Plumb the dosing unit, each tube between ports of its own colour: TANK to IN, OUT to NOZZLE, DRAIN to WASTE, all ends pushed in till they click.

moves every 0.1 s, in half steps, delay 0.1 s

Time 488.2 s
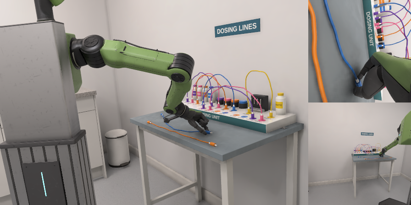C512 R553603553557575467552498585010t513529625i515565625m506543574r490540566e523519492

Rt502506500i501495500
Rt501506500i500495500
R500502500i500494500
Rt501502499i500497499
Rt502508497i502492497m500500499r500500499
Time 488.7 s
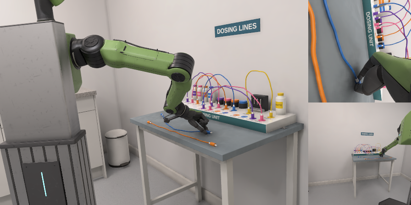C512 R553602553557575467552498585002t514535625i515561626m506544574r490540566e523518492

Rt502514495i502486495m500500497r500500497
Rt503518493i503482493
Rt502516494m500500497r500500497
Rm500500497r500500497
Ri503483494m500500497
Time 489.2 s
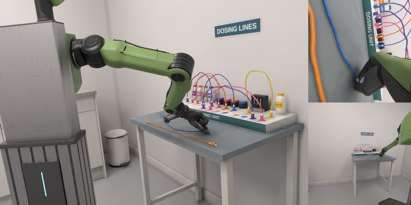C512 R553602553557575467552498585000t514537624i515560625m506544571r490541563e523518492

Rm500500497r500500497
hold
R499498499m500500497r500501497
R500480497500500494500
R501460501503502489500t502513496i502485495m500500497r500501497
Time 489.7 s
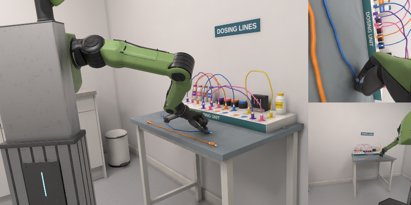C512 R553601553558574467552497585000t514537624i516560625m507544566r490541558e524516493

R512446519516514485500t501508498i501490497m500500497r500501498
R526444533531528486500t501506498i501492498
R539446538543536490500t501507498m500501499r500501500
R543452533545538492500t501509497r500501500
R543460528547536494500t501508498
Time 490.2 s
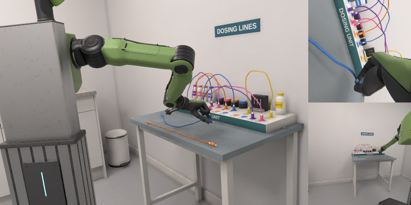C512 R560588560559576473569471567002t514536624i516560626m507545563r490543556e525513498

R545468523547536497500t502509497
R549476519548534498500t501508498
R551484515549534502500t502509497
R551488512549532502500t501508498
R549490511549532502500
